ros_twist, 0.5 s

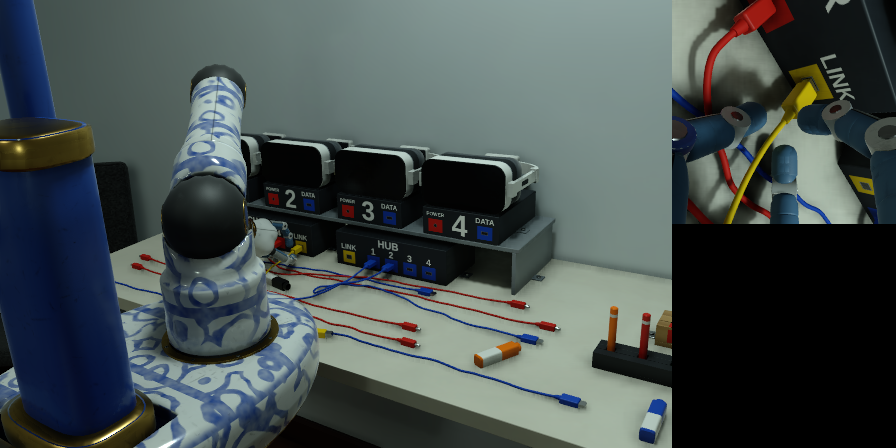R 604 355 31, 82 0 -58, 30 -86 41, 25, tips 0 -21 146, 16 9 145, -18 11 146. Base. Camera -518 -651 612, 75 57 -33, 59 -81 -6

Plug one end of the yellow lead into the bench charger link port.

twist: {linear: {x: 0.009, y: -0.001, z: 0.002}, angular: {x: 0.00, y: 0.00, z: 0.00}}
gripper: {position: 0.018}
thumb: {thumb_x: 0.000, thumb_y: 0.009, thumb_z: 0.001}
index: {index_x: -0.010, index_y: -0.006, index_z: 0.001}
middle: {middle_x: 0.010, middle_y: -0.006, middle_z: 0.000}
cmd_vel: {linear: {x: 0.000, y: 0.000}, angular: {z: 0.000}}
